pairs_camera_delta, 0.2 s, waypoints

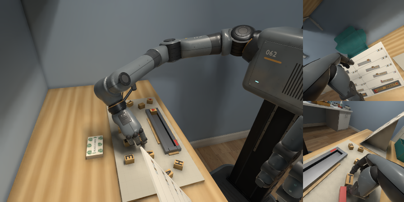R -48 141 661, 18 70 69, 50 54 -68, 15, tips 16 24 123, 25 68 125, 6 44 75, -13 40 67. L 184 76 212, -4 84 53, 86 -24 45, 96, tips 17 13 122, 29 -106 123, 6 -107 125, -18 -107 121. Base. Camera 509, 4 -84 -53

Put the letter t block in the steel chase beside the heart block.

R: position x=+0 y=-10 z=-6 grip=-3 thumb thumb_x=+1 thumb_y=+2 thumb_z=+0 index index_x=+0 index_y=-2 index_z=+0 middle middle_x=+0 middle_y=+0 middle_z=-1 ring ring_x=+0 ring_y=+0 ring_z=+0 | L: position x=+0 y=+0 z=+0 | base forward=+0 left=+0 turn_left=+0.0
